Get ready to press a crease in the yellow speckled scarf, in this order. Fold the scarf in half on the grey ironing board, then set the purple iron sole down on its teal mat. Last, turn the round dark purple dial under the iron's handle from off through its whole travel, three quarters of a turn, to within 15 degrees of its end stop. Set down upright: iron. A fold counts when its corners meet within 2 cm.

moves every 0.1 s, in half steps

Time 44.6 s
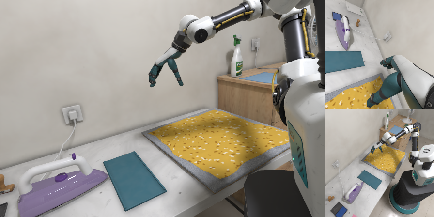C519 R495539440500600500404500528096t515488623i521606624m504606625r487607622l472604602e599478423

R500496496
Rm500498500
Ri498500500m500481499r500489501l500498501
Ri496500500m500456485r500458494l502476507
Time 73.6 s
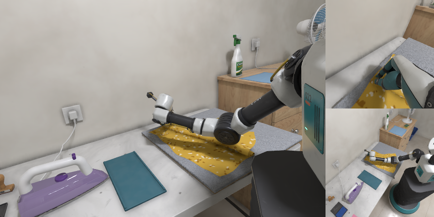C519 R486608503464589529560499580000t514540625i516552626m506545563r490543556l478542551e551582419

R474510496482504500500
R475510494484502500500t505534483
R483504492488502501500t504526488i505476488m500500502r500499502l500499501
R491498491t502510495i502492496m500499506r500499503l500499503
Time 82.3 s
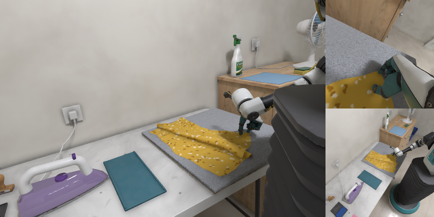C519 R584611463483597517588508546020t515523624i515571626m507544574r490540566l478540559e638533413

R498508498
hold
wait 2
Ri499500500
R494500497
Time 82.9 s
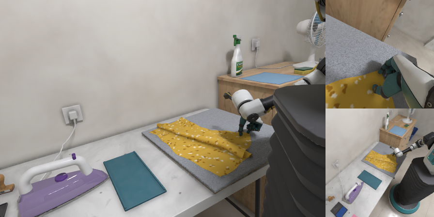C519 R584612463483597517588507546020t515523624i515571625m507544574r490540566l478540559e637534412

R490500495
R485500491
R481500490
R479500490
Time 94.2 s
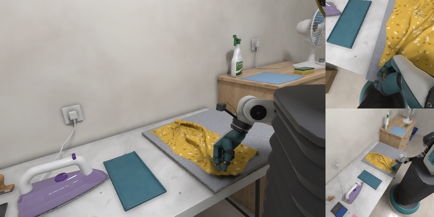C519 R536602390475571434457552573005t516533623i516561625m506543574r490540566l479539559e634550371

R487434515500498500500t499496501i499504501m500500501r500500501l500500501
R487444513
R491466507
hold
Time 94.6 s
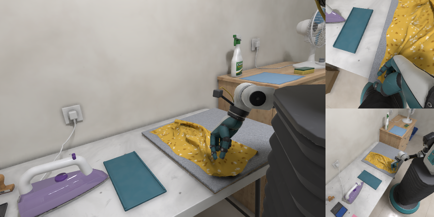C519 R534593392475571434456552573008t515530624i515564625m506543574r490540566l479539560e634549378

hold
hold
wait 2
R498500500
hold
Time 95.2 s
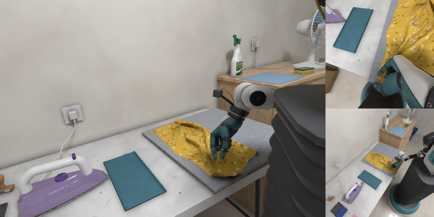C519 R534593392475571434456552573008t515530624i515564625m506543574r490540566l479539560e634549379

hold
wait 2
R501518506498496500500t500503500i500498500
R507538515496492500500t501512497i501489497m500500498r500500498l500500498
R512554521494490497500t500504499i500496499m500501500r500500499l500500499
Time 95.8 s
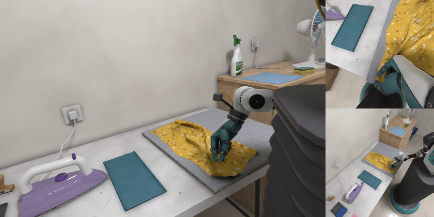C519 R535598394478570432454554571000t515537623i516557624m506543573r490540565l479539559e635548383

R512556519494490497500t501511497i502489497m500500498r500500498l500500498
R507552509t500498501i500502501m500500501r500500501l500500501
R500544496498496500500t501506498i501494498m500500498r500500499l500500499
R496528480t500493502i499506502m500500501r500500501l500500501
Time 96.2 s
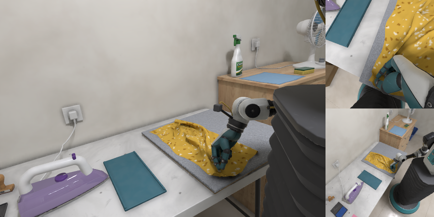C519 R537608395481568429451556567000t516540622i517554623m507544573r490540565l478539558e634548386

R493514473t499494502r500500501
R493506469
R491504469
R493504471
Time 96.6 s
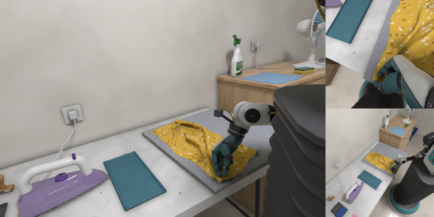C519 R536609389481568429451556567003t515533624i516560625m507544574r490540566l478539559e632550378

R493502471
R493502473
R493502473
R494502481
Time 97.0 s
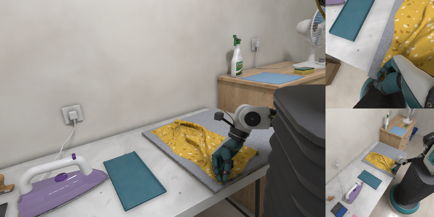C519 R535610384481568429451556567003t515533624i516560625m507544574r490540566l478539559e630552370

R497500492
R498484500
R500468502
R503456508
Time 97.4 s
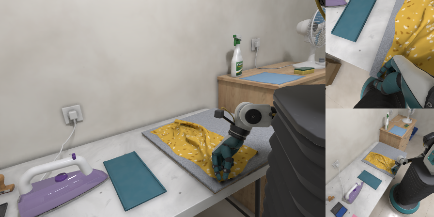C519 R535608384481568429451556567003t515533624i516560625m507544574r490540566l478539559e630551369

R507454515
R508458519
R510466519
R505480511
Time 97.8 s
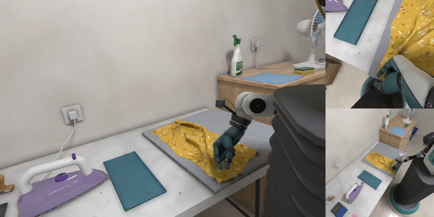C519 R537600388481568429451556567003t515533624i516560625m507544574r490540566l478539559e634549377

R500490504
hold
hold
R516498524508510497500
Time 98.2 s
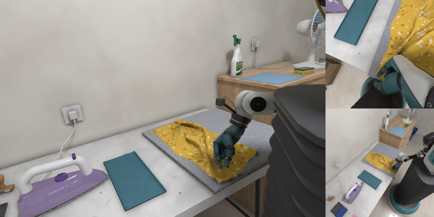C519 R537599388481568430451556567003t515533624i516560625m507544574r490540566l478539559e635549378

R535500550517518492500
R554500569521526486500
R557500574523528486500
R559500576526530484500
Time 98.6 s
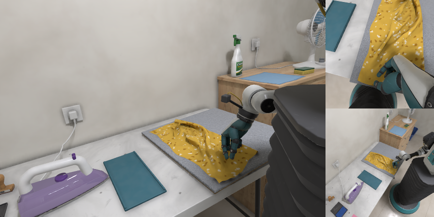C519 R547600402476579444468548581003t515533624i516560625m507544574r490540566l478539559e643542386

R557500578528530485500
R557502578528530485500
R555504576525528486500
R552514567521524488500
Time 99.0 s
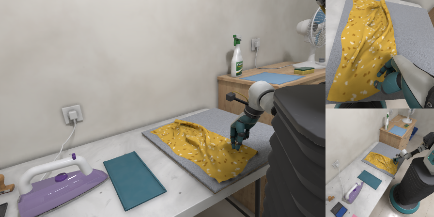C519 R558601418475589463489535593003t515533624i516560625m507544574r490540566l478539559e650533395

R545524555517518492500
R537536536
R526538521504504496500
R515534509
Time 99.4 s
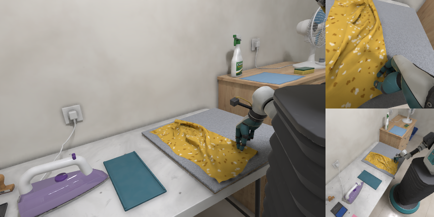C519 R564607425475592469495531595003t515533624i516560625m507544574r490540566l478539559e652529398

R504528502
R498516500
hold
hold
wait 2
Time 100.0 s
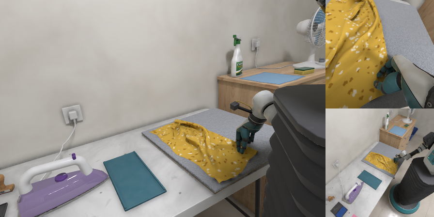C519 R565611426476592469496530595003t515533624i516560625m507544574r490540566l478539559e651532396

R498498498
R498500500
R502500502
R504500504
R507498507
R507498507i499502501
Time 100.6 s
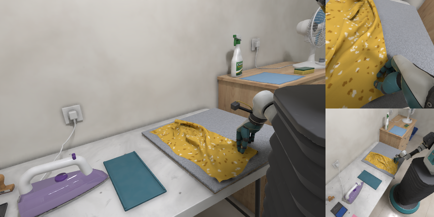C519 R566611427476592470496530595003t515533624i516559625m507544574r490540566l478539559e652530398

R507498507
R505498507
hold
Ri499503500
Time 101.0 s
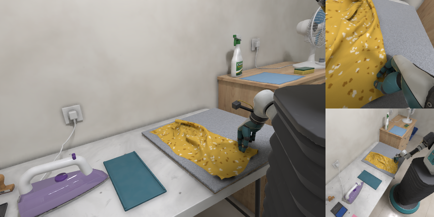C519 R567611428476592470496530595003t515533624i516559625m507544574r490540566l478539559e653528400

hold
hold
Ri499503501
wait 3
R502500502i499503501
R504500504
R505500507
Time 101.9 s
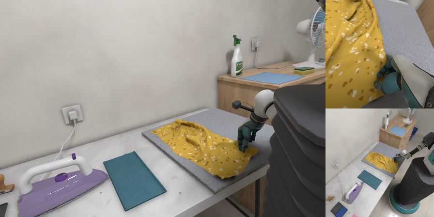C519 R568611429476592470496530595003t515533624i516559626m507544574r490540566l478539559e653527401

R507500507i499504500
R507500507i499505500
R504498504
R500490502i499505501
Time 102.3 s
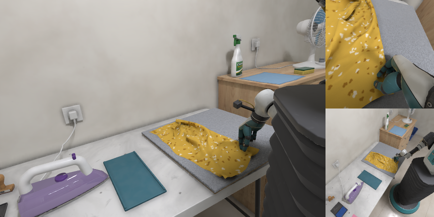C519 R569611430476592469496530595003t515533624i516560625m507544574r490540566l478539559e653525404

R500480500
R498464500i499502501
R498450500i500498500
R496444500i500497500
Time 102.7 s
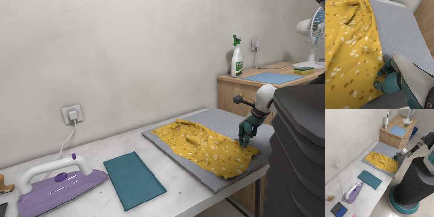C519 R570606431476592470496530595005t515533624i515563626m507544574r490540566l478539559e654518411

R496448500
R496466498
Ri500499499
hold
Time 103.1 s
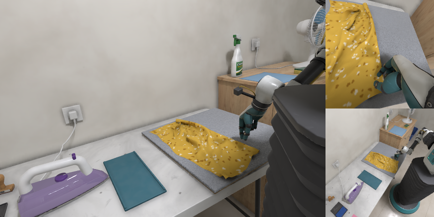C519 R569599431476592469496531595004t515533624i515561626m507544574r490540566l478539559e651505425

hold
hold
R479488512506496499500t500492500i499508500
R461478526513492495500
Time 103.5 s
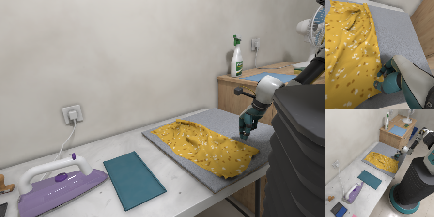C519 R569598431476592470495530595006t515531624i515562625m507544574r490540566l478539559e650505425

R437462544519486490500
R426452555523482486500
R420442563524480482500
R419438567522482482500
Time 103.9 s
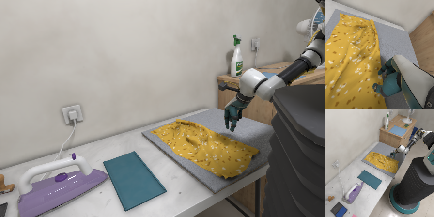C519 R557590442486597481487517598015t515525624i515568625m507544574r490540566l478539559e642510430

R421432571520484482500
R423434573516484481500
R424432575512486483500
R424434575506488484500
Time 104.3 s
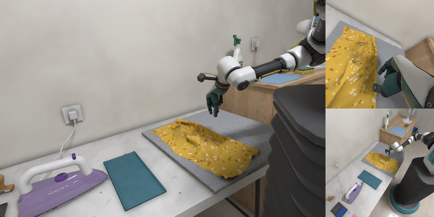C519 R542578456499600491478509597015t515525624i515568625m507544574r490540566l478539559e629520432

R424432575503488488500
R424434575499486492500
R426434577496486496500
R426434577492486497500
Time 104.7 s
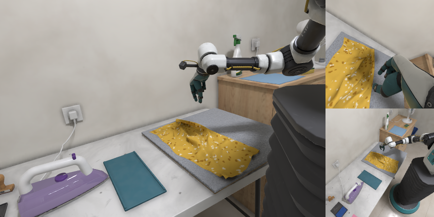C519 R528566471506599490470511595015t515525624i515568625m507544574r490540566l478539559e612527434

R428436575490486499500
R431436574490486501500
R437440566490484503500
R444444557491484505500
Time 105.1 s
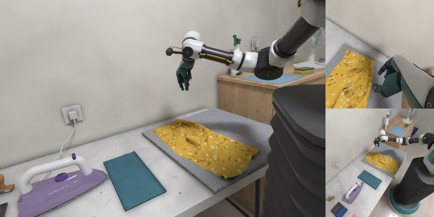C519 R515554485508598483461519590015t515525624i515568625m507544574r490540566l478539559e590528435

R456454542491486507500
R467462529493488505500
R480474516
R491486505500496502500
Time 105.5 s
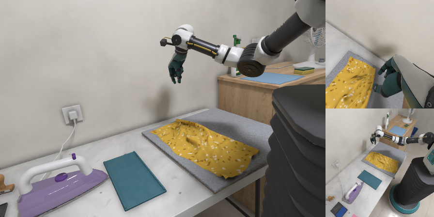C519 R508547492507597478453522586015t515525624i515568625m507544574r490540566l478539559e577523436

hold
hold
hold
hold
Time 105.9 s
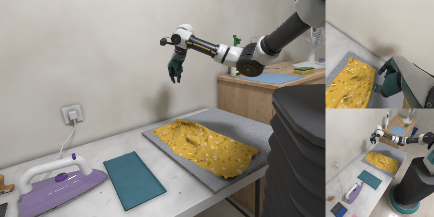C519 R507547492506597479453522585015t515525624i515568625m507544574r490540566l478539559e577523436

R502496496
R504494496
hold
hold
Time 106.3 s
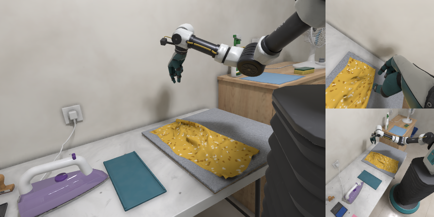C519 R508547492506598479453522586015t515525624i515568625m507544574r490540566l478539559e578523436

hold
R502498498
R502506498e502510502
R502518496e502522502
R500534496e500538502
R500544498e502544502
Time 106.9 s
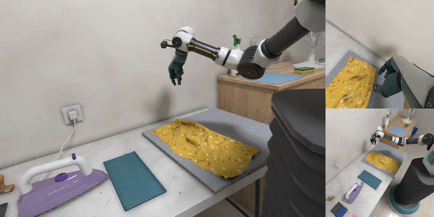C519 R508551492506597479453522586015t515525624i515568625m507544574r490540566l478539559e578527436

R500554498e502550502
R502554498e504550502
R502546496e504548504
R502540498e503546506
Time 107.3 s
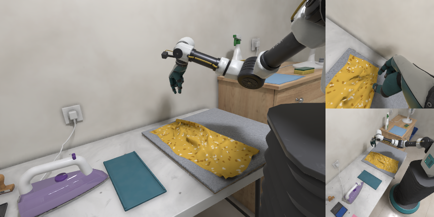C519 R508561492507597479453522586015t515525624i515568625m507544574r490540566l478539559e579537437

R500542496e503546506
R500544496500500500500e503546506
R500544496e503546506
R502544498e503546508
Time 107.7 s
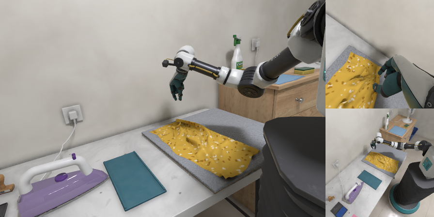C519 R508571492507597479453522586015t515525624i515568625m507544574r490540566l478539559e580546438

R502544498e505544509
R502542498e505542509
R500538498e507540509
R502540496e507542509
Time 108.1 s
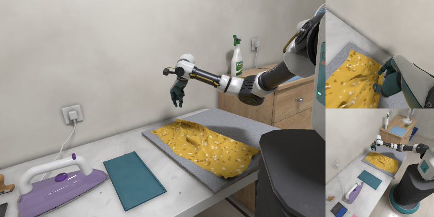C519 R508579492507597479453522586015t515525624i515568625m507544574r490540566l478539559e581555439

R502540498e507540511
R502540498e509538511
R500538498e509538511
R502532496e511534515
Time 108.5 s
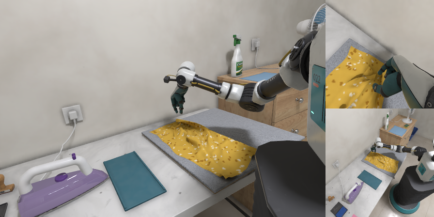C519 R508589492507597479453522586015t515525624i515568625m507544574r490540566l478539559e583562441

R502520496e510526517
hold
hold
hold
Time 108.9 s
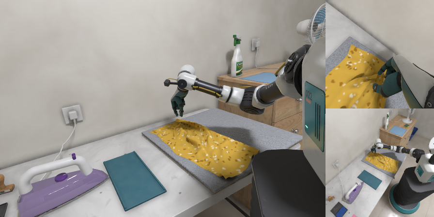C519 R508592492507597479453522586015t515525624i515568625m507544574r490540566l478539559e584566444

hold
hold
R500500498
R500506500t500503500i500499500
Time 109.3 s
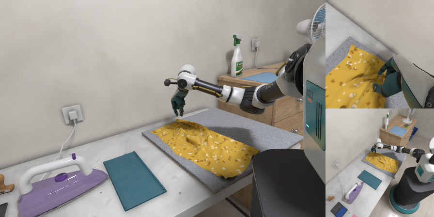C519 R508592492507597479453522585015t515525624i515568625m507544574r490540566l478539559e584566443

R498526502502492502500t501507499i501495499m500500499r500500499
R497546506502486502500t500502500i500499500m499500500r499500500
R497556506502486502500t500499500m500500501r500500501
R498554504500490502500t500499500m500500501r500500501
